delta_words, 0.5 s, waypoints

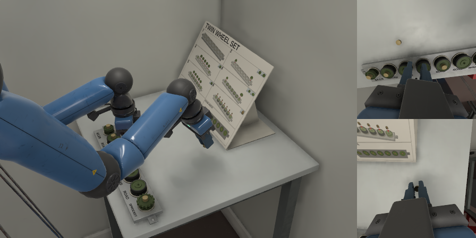R 55 720 869, 30 93 23, 60 0 -80, 14. L -180 727 872, 0 100 0, 8 0 -100, 24. Base. Camera 1596, -2 59 81, 100 4 0

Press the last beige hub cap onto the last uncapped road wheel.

R left 119 up 2 near 80 ccw 4 close 14 L right 37 down 16 away 65 tipaway 0 open 5 B500500500
